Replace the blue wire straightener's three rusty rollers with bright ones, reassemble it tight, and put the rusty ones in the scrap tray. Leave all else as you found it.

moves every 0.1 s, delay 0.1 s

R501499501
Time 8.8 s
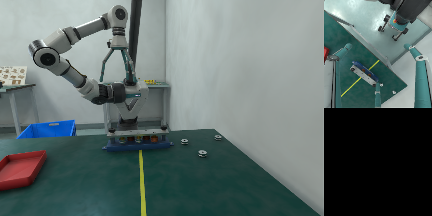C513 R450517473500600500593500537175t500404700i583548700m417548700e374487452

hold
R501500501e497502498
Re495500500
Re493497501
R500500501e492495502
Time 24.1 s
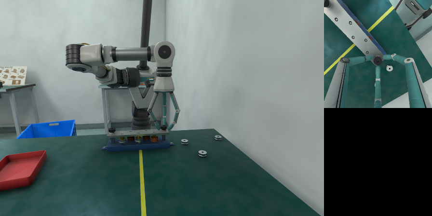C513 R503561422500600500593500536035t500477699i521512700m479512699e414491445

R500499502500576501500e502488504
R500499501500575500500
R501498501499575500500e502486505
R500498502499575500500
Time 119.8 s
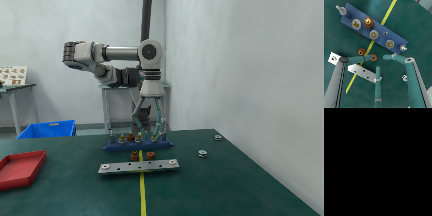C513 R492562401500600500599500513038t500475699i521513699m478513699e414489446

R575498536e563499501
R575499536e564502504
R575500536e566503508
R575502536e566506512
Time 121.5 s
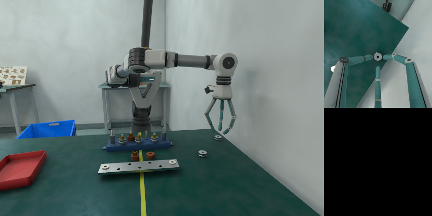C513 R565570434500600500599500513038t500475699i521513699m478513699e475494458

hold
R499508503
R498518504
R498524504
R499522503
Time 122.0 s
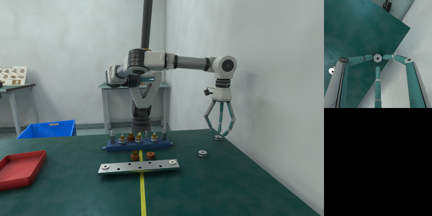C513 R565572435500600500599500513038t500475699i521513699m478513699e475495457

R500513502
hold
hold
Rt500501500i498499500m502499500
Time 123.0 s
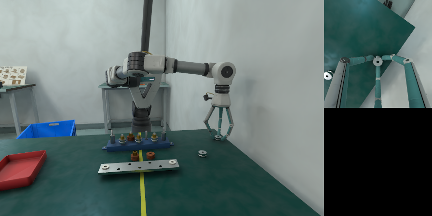C513 R565578435500600500599500513028t500479699i517510699m483510700e475498456

Rt500501500i497498499m503498499
Rt500505498i492496497m509495497
Rt500506497i491495496m512493496
hold
Rm510495497
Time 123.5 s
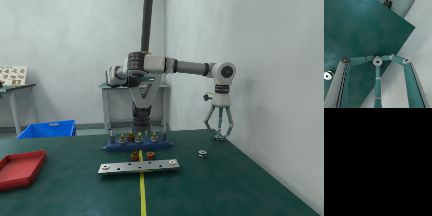C513 R565579435500600500599500513025t500480699i516509699m484510699e475498456

Rm509495497
hold
hold
R499489501500501500500
R497479501500503500500
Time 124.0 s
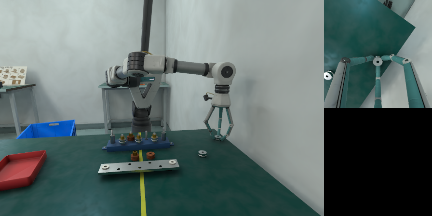C513 R564578435500600500599500513025t500480698i516509699m484510699e474498456

R488466499500506500500e491481500
R476460498500508500500
R459459494500510500500t500507498i490495496m510493496
R444464493500511500500t500508498i488494496m512493496
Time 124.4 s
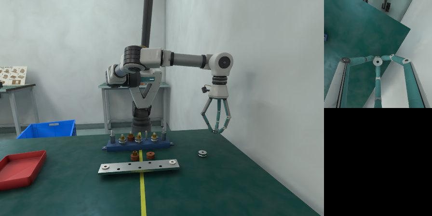C513 R559568434500600500600500506025t500480698i516509699m484510699e471492456

R433472490500511500500t500509497i487494495m513492495e435477483
R427479490500511500500t500509498e431481485
R425484490500511501500e429486489
R425488490501511501500i488493496e431491492
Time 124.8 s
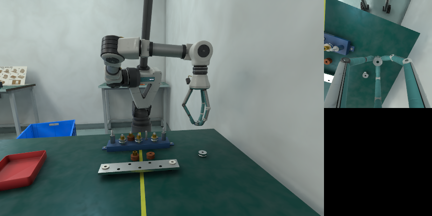C513 R537558430501600499600499492024t500480698i515509699m484509699e449483450

R425492489501511501500e432494496
R426495489501511501500
R426496489500511501500
R427496490500511501500e435504505
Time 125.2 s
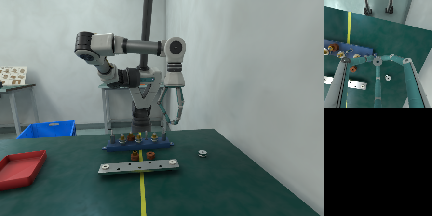C513 R514556427501600500598499481024t500480699i516509699m484509699e423480448

R433501492500511501500e441507507
R444506493500511501500e452508507
R463512496500509501500e469509504
R480515498500507501500
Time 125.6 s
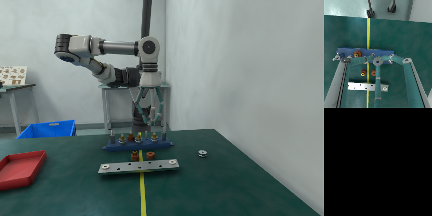C513 R488557423500600500594499466024t500480699i516508699m484509699e401481451

R493511500
hold
hold
hold
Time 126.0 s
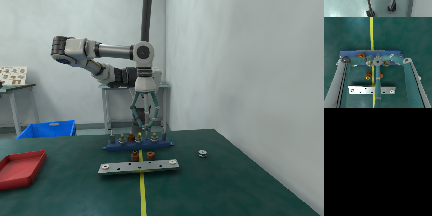C513 R484561422500600500593500462024t500480699i516509699m484509699e397483452

R501499501
hold
R501499501
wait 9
R501500501
R501502501i487495496
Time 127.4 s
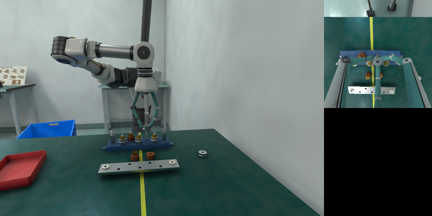C513 R484561422500600500593500462024t500480699i516509699m484509699e397483451

R501505501
R501506501
R501505501
hold
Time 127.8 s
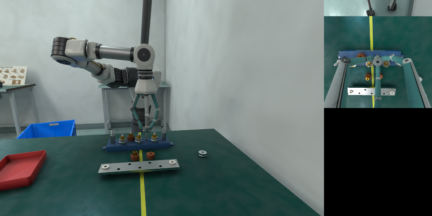C513 R485563422500600500593500462024t500480699i515509699m484509699e397484451

hold
hold
R500507501
R500515501
R500520501
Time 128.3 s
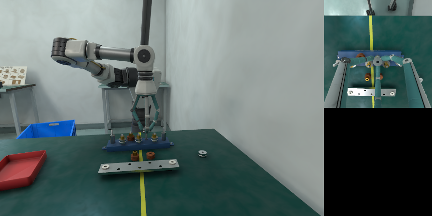C513 R485564422500600500593500462024t500480699i515509699m484509699e397485451

R500519501t500507498i491495497m510494497
R501512502t500502499i497498499m503498499
Rt500499500i500501500m499500500
Rt500499500i501501500m499501500
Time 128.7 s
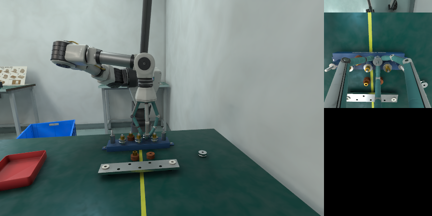C513 R485571422500600500593500462025t500480699i516509699m484509699e397488450

R500499501t500498500i501501500m499501500
Ri501501500m499501500
hold
Rt500501500i502501500m498501500
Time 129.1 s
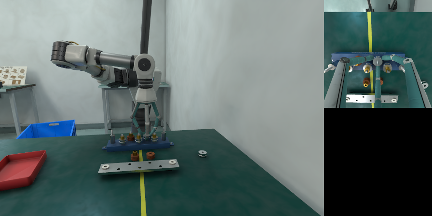C513 R485572422500600500593500462030t500477699i518511699m482511699e397488449

Rt500500501i502501500
Rt500499501i502501500
hold
Ri501500500
hold
R501494501
R501485501e500494502
R501475501e499489504
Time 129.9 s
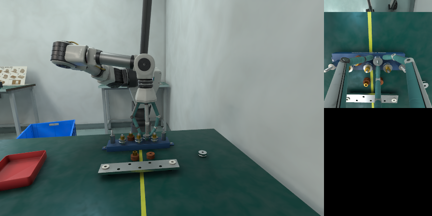C513 R485571422500600500593500462034t500477700i520512699m480512699e397488450

R500466502e499487505
R499469496t500504500i496498500m504498500e499490503
R495479485e501497501
R492491470t500502500i499499500m502499500e501503498
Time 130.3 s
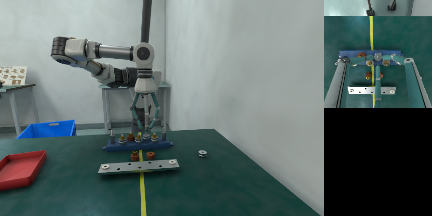C513 R484561421500600500593500462029t500479700i518511699m482511699e397484451

R487498456t500506498i493496498m507496498
R485502449t500501500i499500500m500499500
R484507447i500500501
R486511453m497502501
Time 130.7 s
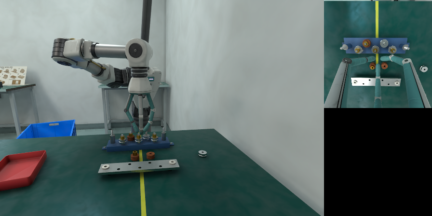C513 R480561406500600500593500462021t500483699i514509699m486508699e398485450

R489514466
R494512480e506507496
Re504503498
hold
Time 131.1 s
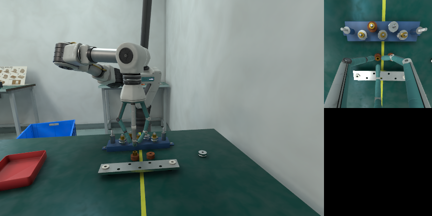C513 R476565394500600501593500462024t500482699i516509700m484509699e401490448

hold
hold
hold
hold
hold
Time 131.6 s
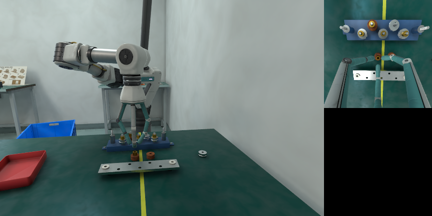C513 R476566394500600500593500462024t500482699i516509700m484510699e401489448

hold
R501509500
R501518500
R501524500
R500521500
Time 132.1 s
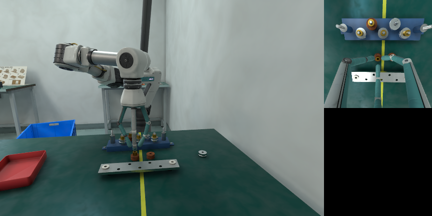C513 R476570394500600500593500462024t500482699i516509700m484510699e401491448

R500513501
hold
hold
Rt500503500i497498500m502499500
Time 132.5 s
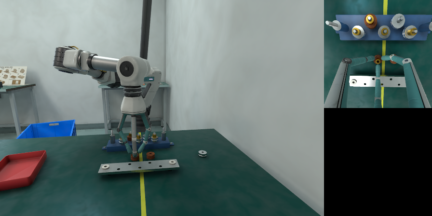C513 R476575394500600500593500462024t500482699i516509700m484510699e401493447

Rt500505500i495497500m504498500
Rt500505500
Rt500505500i495497500m504497500
Rt500505500i495497500m504497500
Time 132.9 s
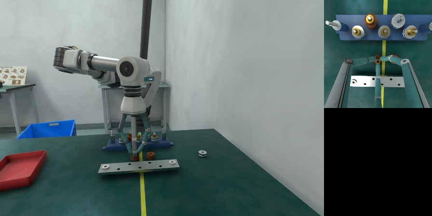C513 R476575394500600500593500462015t500487700i512507700m487508699e401493447

Rt500501500i499499500m504497500
Rt500504499i495497498m505497498
Rt500507497i490495496m509495496
Ri490495496
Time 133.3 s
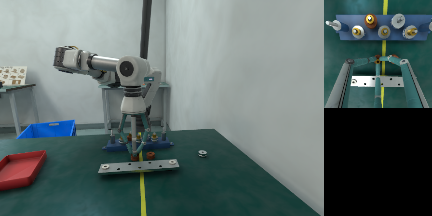C513 R476575394500600500593500462012t500488700i510506700m489507700e401493447

hold
hold
R501491501
R501482502
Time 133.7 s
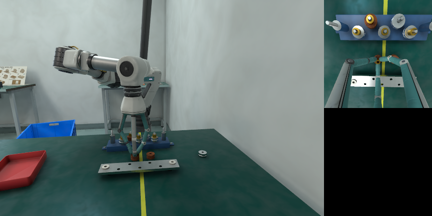C513 R476575394500600500593500462011t500489699i509506700m488507700e401493447

R502469507e501489503
R504461514e499483506
R507460524e499480507
R510464534
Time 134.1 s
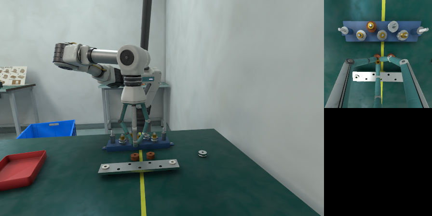C513 R477565396500600500593500462011t500489699i509506700m488507700e400490448

R513474545
R514482552
R514492553
R513501548e497495502
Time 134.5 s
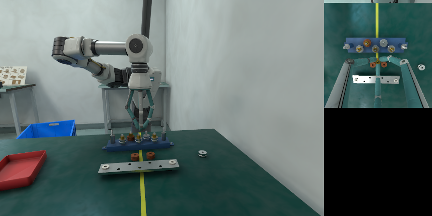C513 R481556411500600499593500462011t500489699i509506700m488507700e398484451

R510511534e499500500
R506516521e499504498
R503513510
R501507504
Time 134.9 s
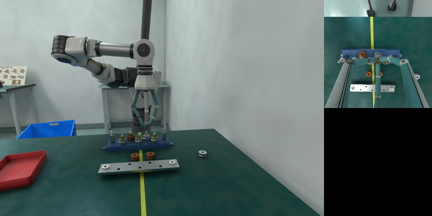C513 R484559422500600499593500462011t500489699i509506700m488507700e398482452

hold
hold
hold
hold
hold
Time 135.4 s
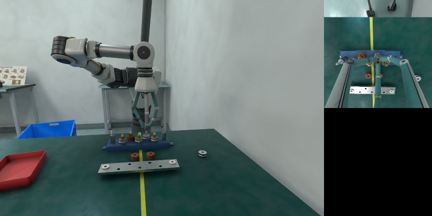C513 R485561422500600500593500462011t500489699i509506700m488507700e397483451

hold
R500501502
R500504502
R500506502
R500507502t500505498i491496496m510495496
hold
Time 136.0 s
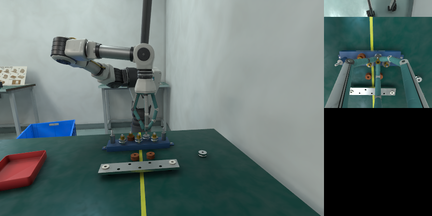C513 R484563423500600500593500462011t500489699i509506700m488507700e397484451

hold
R501500501
hold
hold
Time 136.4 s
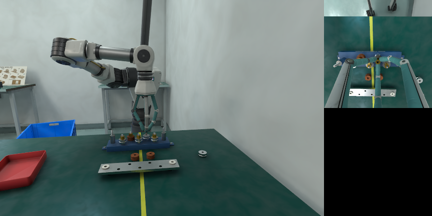C513 R484564423500600500593500462011t500489699i509506699m489507699e397484451

hold
R500502501
R500507501
R500510502
R500509502t500504499i494498498m507496497
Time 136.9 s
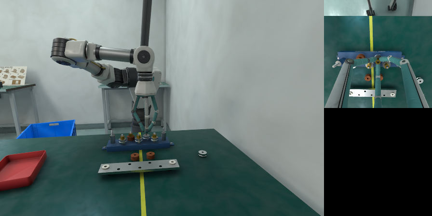C513 R484565423500600500593500462011t500489699i509506699m489507699e397485451

Rt500501499i498499499m502499499
Rt500499500i501500500m499500500
R501500501t500499500i501500500m499501500
Rt500498500i501501500m499501500
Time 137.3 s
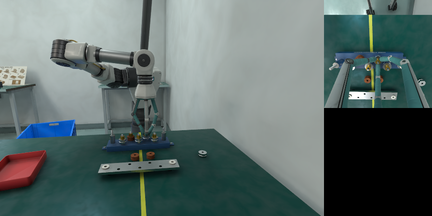C513 R484568423500600500593500462013t500488699i510506699m488507699e397486450

Rt500497500i502501500m498501500
Rt500497500i503502500m498501500
Ri502501500m497502500
hold
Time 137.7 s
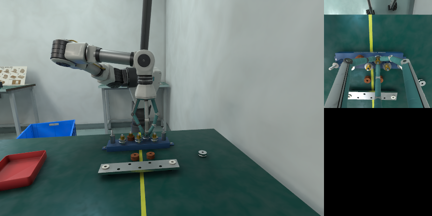C513 R484568423500600500593500462018t500485699i512507699m486508699e397486450

Ri501501500m499501500
Rt500499500m501499500
Ri501501500m501499500
Ri501500500
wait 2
R500490501
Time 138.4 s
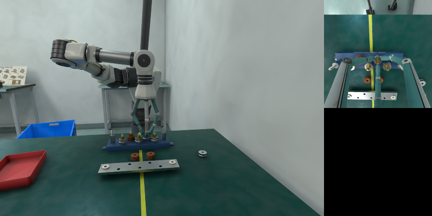C513 R484568423500600500593500462021t500483699i515508699m485509699e397486450

R500480501t500496500i503502500m497502500
R499469501t500491500i507504500m493504500
R496464501
R487470499e490490508
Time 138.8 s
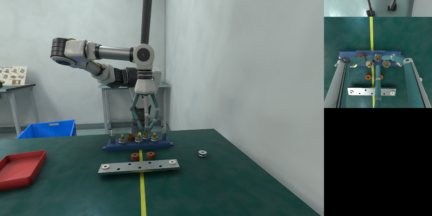C513 R484561423500600500593500462033t500477699i520511699m480511699e397485451

R477480497e482495509
R468491496e473502510
R464498496e469510509
R470509497e475512506
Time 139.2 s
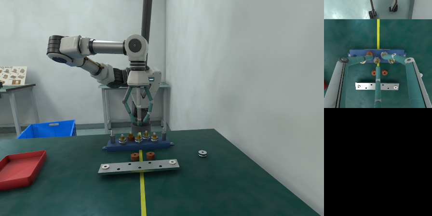C513 R476555421500600500593500462038t500474699i522512699m478513699e391482454

R479519498e482513503
R489533499
R496538500
R499535501
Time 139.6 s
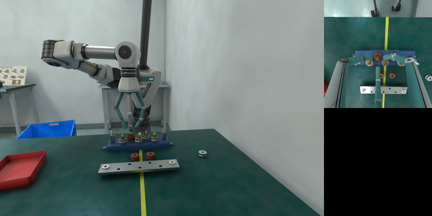C513 R469561420500600500593500462038t500474699i522512699m478513699e384486456

R501525501
R501513502
hold
hold
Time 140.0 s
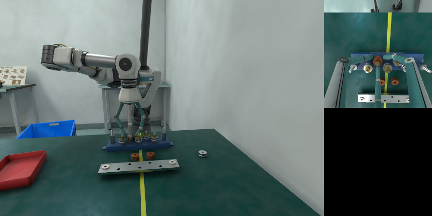C513 R469571420500600500593500462038t500474699i522512699m478513699e384491454

Rt500502500i498499500m502499500
Rt500504500i496498500m504498500
Ri496498500
Rt500504500i496498500m504498500
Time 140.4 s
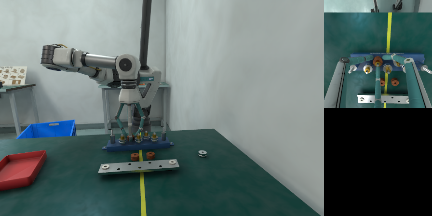C513 R469572420500600500593500462032t500477699i519511699m481511699e383491454

Rt500504500i496498500m504498500
Ri496497500m504497500
Rt500501500i497498499m503498499
Rt500505498i492496497m508495497
Rt500509497i487493495m513492495
Rt500510497i486492495m514492495
